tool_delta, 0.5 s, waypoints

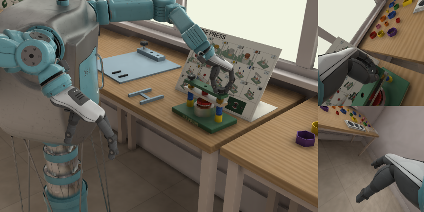R -146 452 718, 0 100 0, 92 0 -40, 96, tips 15 -12 123, 21 106 124, 4 106 125. L 232 556 1272, 2 100 0, -97 2 -23, 24, tips 15 -27 125, 24 -65 125, 6 -66 125. Base. Camera 710, 1 44 90, 100 -1 0

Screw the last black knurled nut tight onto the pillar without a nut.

R500500500500500500500 L498500500499502611486t501481495i499509497m500507497 B500500500
